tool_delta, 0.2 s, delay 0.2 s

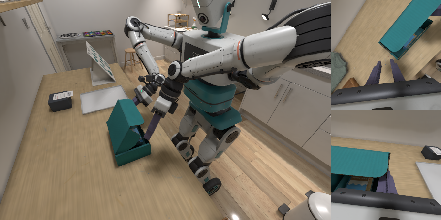R -224 490 604, -76 54 -35, -41 2 91, 2. L -62 425 399, -42 89 -17, 21 28 94, 33. Base. Camera 1404, 0 61 79, 100 0 0

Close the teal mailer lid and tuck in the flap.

R499500501500500500498 L560512464473481564518 B500500500
